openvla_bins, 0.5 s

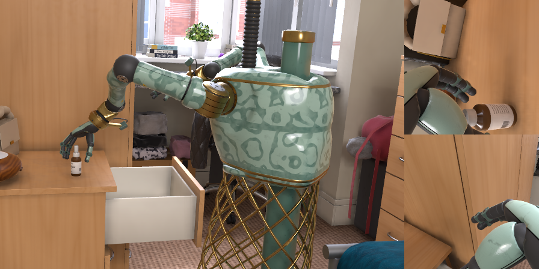R -146 -130 1706, -71 65 -27, -50 -19 84, 81, tips 13 -10 103, 18 89 104, 3 90 105. L -375 67 1488, -18 97 -17, 94 12 -31, 58, tips 13 -4 105, 18 -74 106, 3 -75 105. Camera 653, 6 -97 -22

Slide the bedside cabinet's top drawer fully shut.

143 191 183 138 164 109 255 128 128 128 128 128 128 128 128 128 154 61 123 128 128 128 185 128 128 128 128 128 128 128 128 128
